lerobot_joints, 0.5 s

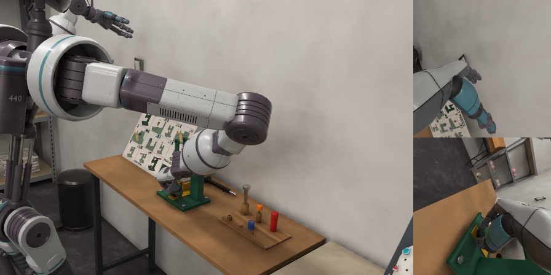R joints 88 63 -126 122 -13 -16 36, 493 -181 44, 53 2 -85, 7 100 7, 11, tips 20 36 153, 24 81 155, 9 54 86. L joints 61 43 -4 106 61 -85 104, 756 337 644, 48 -84 -27, -71 -55 44, 119, tips 21 14 152, 30 -130 154, 6 -130 154. Torso joints 549. Base. Camera -735 -1159 837, 78 53 -33, 57 -82 5
{"right_j1.pos": 88.3, "right_j2.pos": 63.5, "right_j3.pos": -126.1, "right_j4.pos": 121.9, "right_j5.pos": -12.9, "right_j6.pos": -15.8, "right_j7.pos": 35.8, "right_grip.pos": 9, "right_thumb_x.pos": 20.5, "right_thumb_y.pos": 36.2, "right_thumb_z.pos": 152.7, "right_index_x.pos": 24.5, "right_index_y.pos": 81.0, "right_index_z.pos": 154.9, "right_middle_x.pos": 8.8, "right_middle_y.pos": 54.4, "right_middle_z.pos": 86.0, "left_j1.pos": 60.5, "left_j2.pos": 43.4, "left_j3.pos": -3.5, "left_j4.pos": 106.2, "left_j5.pos": 61.0, "left_j6.pos": -85.0, "left_j7.pos": 103.6, "left_grip.pos": 100, "left_thumb_x.pos": 21.4, "left_thumb_y.pos": 13.5, "left_thumb_z.pos": 151.9, "left_index_x.pos": 29.9, "left_index_y.pos": -129.6, "left_index_z.pos": 153.6, "left_middle_x.pos": 5.8, "left_middle_y.pos": -130.1, "left_middle_z.pos": 154.5, "t1.pos": 548.8, "forward.pos": 0.0, "left.pos": 0.0, "turn_left.pos": 0.0}

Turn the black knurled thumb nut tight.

{"right_j1.pos": 79.5, "right_j2.pos": 61.2, "right_j3.pos": -119.1, "right_j4.pos": 126.7, "right_j5.pos": -13.7, "right_j6.pos": -41.5, "right_j7.pos": 47.3, "right_grip.pos": 0, "right_thumb_x.pos": 26.1, "right_thumb_y.pos": 65.8, "right_thumb_z.pos": 142.3, "right_index_x.pos": 28.2, "right_index_y.pos": 50.2, "right_index_z.pos": 143.6, "right_middle_x.pos": 8.8, "right_middle_y.pos": 54.4, "right_middle_z.pos": 80.1, "left_j1.pos": 60.5, "left_j2.pos": 43.3, "left_j3.pos": -3.6, "left_j4.pos": 106.2, "left_j5.pos": 60.9, "left_j6.pos": -85.0, "left_j7.pos": 103.7, "left_grip.pos": 100, "left_thumb_x.pos": 21.3, "left_thumb_y.pos": 13.5, "left_thumb_z.pos": 151.9, "left_index_x.pos": 29.9, "left_index_y.pos": -129.5, "left_index_z.pos": 153.6, "left_middle_x.pos": 5.8, "left_middle_y.pos": -130.0, "left_middle_z.pos": 154.5, "t1.pos": 549.2, "forward.pos": 0.1, "left.pos": -0.2, "turn_left.pos": 0.0}
